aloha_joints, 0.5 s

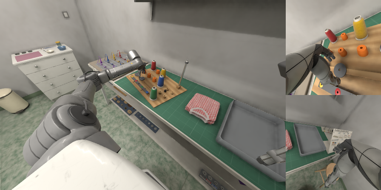R joints 133 59 -93 134 -68 102 -31, 349 -161 323, 0 0 -100, 54 -84 0, 104, tips 9 -10 133, 25 112 135, 7 113 135, -11 113 131. L joints 36 64 -30 87 48 -66 42, 717 544 64, 0 -1 -100, -95 -30 1, 68, tips 12 -9 134, 26 -93 136, 7 -93 135, -11 -44 71. Torso joints 650. Base. Camera 119 53 552, 56 45 -70, 62 -78 0
[0.632, 1.114, -0.517, 1.513, 0.835, -1.158, 0.725, 0.66, 0.012, -0.009, 0.134, 0.026, -0.093, 0.136, 0.007, -0.093, 0.135, -0.011, -0.044, 0.071, 2.325, 1.037, -1.619, 2.338, -1.194, 1.777, -0.544, 1.00, 0.009, -0.010, 0.133, 0.025, 0.112, 0.135, 0.007, 0.113, 0.135, -0.011, 0.113, 0.131, 0.650, 0.000, 0.000, 0.000]

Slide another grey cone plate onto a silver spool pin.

[0.623, 1.104, -0.520, 1.505, 0.815, -1.145, 0.735, 0.66, 0.012, -0.009, 0.134, 0.026, -0.093, 0.136, 0.007, -0.093, 0.135, -0.011, -0.044, 0.071, 2.325, 1.037, -1.619, 2.338, -1.194, 1.777, -0.544, 1.00, 0.009, -0.010, 0.133, 0.025, 0.112, 0.135, 0.007, 0.113, 0.135, -0.011, 0.113, 0.131, 0.650, 0.000, 0.000, 0.000]
